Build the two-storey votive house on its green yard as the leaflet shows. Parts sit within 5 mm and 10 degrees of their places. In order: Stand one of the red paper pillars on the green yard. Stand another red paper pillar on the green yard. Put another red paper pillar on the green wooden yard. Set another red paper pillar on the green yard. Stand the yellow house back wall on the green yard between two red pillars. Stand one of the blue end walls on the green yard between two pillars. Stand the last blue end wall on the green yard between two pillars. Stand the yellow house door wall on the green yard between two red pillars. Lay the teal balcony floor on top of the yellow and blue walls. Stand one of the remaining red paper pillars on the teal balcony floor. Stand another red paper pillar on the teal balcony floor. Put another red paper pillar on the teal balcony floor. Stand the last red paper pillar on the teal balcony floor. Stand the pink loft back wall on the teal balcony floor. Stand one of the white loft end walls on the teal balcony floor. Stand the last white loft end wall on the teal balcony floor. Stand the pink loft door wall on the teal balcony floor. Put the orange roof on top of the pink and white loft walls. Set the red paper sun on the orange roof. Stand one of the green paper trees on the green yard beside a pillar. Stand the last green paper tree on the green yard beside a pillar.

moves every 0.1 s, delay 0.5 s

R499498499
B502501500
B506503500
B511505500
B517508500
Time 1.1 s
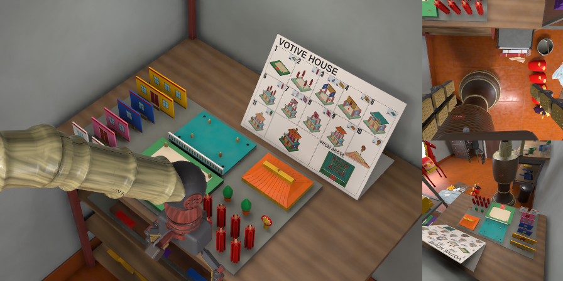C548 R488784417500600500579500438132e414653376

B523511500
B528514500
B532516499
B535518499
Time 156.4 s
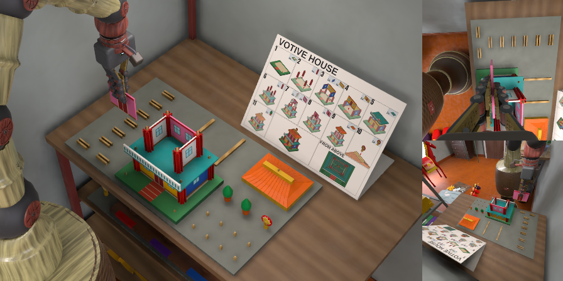C548 R444789549500600502567499574003e414656472

R520518482
R512524490
R505521495
R501513498
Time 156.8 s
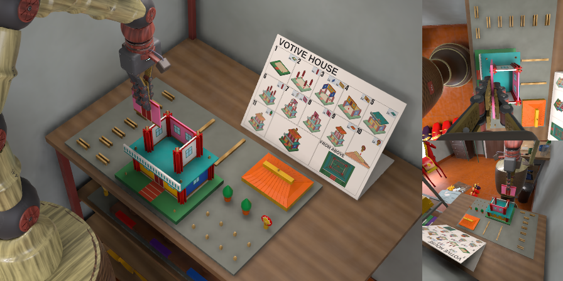C548 R461782536500600501567499574003e416653462

R499505498
hold
hold
hold
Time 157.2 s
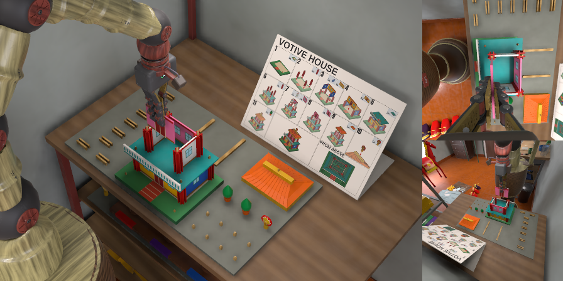C548 R468791530500600500567500574003e421655463

R501503499
R500507499
R500512499
R500515499
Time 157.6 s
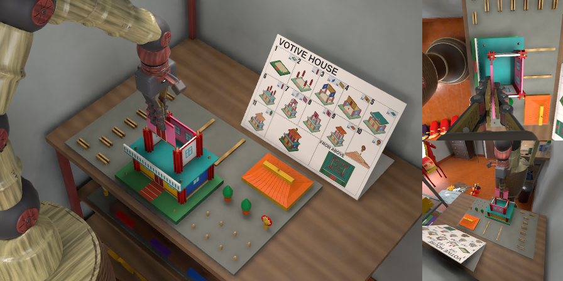C548 R468793530501600500567499574003e422656465

R500522498
R500528498
R500531498
R501528499
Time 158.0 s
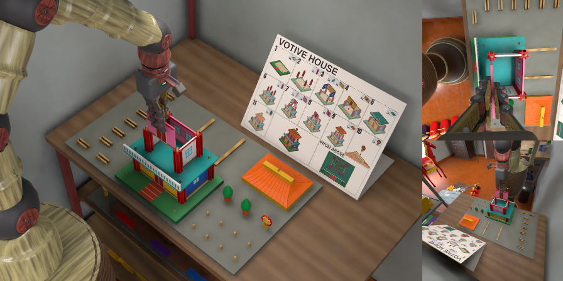C548 R468796530500600500567500574003e423656466

R500520499
R500512498
R500504498
hold
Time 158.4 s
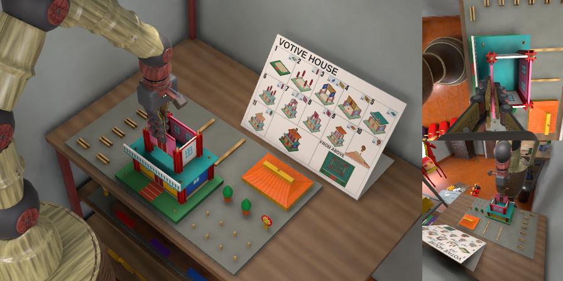C548 R468807530500600500567500574003e426660471

hold
R500499499500500500510
hold
hold
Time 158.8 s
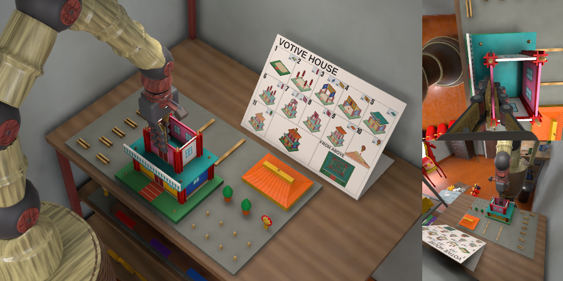C548 R468815530501600500567499574003e430664476

hold
hold
hold
R500494498
R500488498
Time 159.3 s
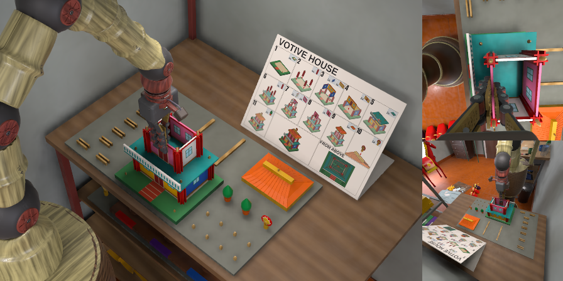C548 R468815530501600500567499574003e430665476

R501477499
R502465499
R509460499
R519463498
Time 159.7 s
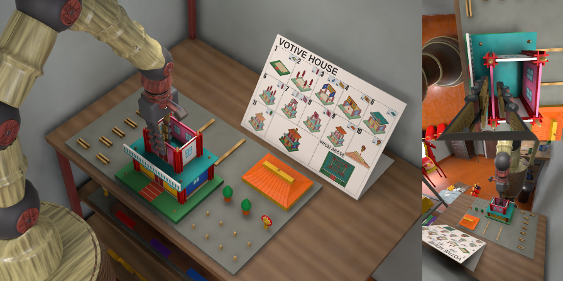C548 R468815530501600500567499574016e430665476

R530475499500500501512
R539491499
R546505499
R551514499
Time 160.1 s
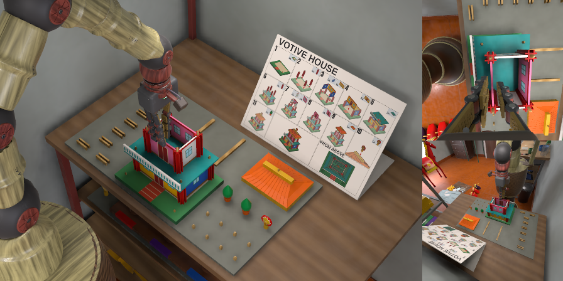C548 R469804530501600501567499574016e426661471

R556518498
R560521498
R562521498
R562522498
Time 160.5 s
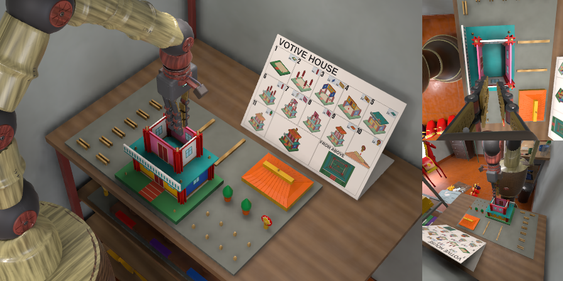C548 R483796530500600501567499574017e429659468

R562522498
R560522498
R554526498
R545533499
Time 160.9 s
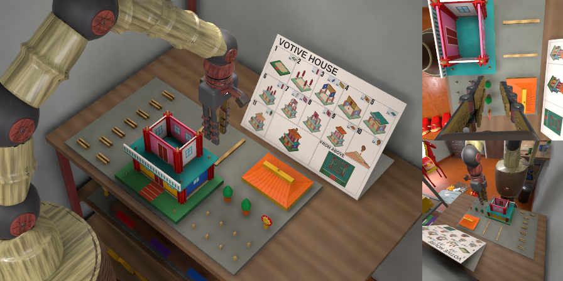C548 R507805530499600500567500574028e445667475

R532536499
R518536500
R507528500
R501519500
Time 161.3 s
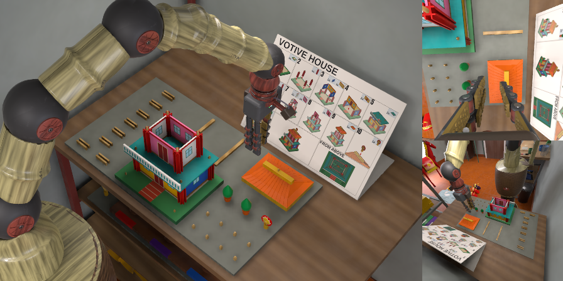C548 R534814530499600500567500574028e463681479

R499509500
hold
hold
hold
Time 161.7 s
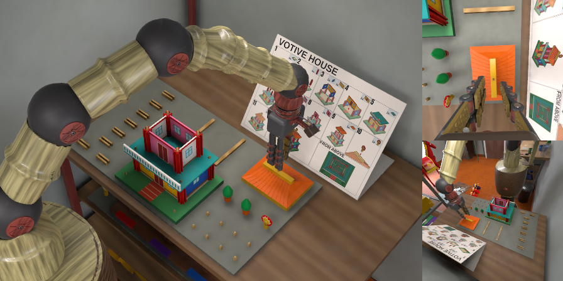C548 R546830529499600500567500574028e475696483

hold
hold
R497498501
hold
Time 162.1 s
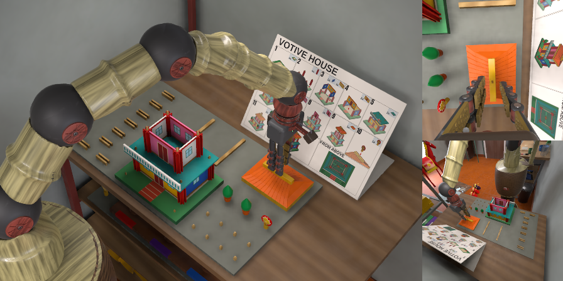C548 R547834529500600501567499574028e477699484

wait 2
R498502499
R498507499
R498512500
R499514500
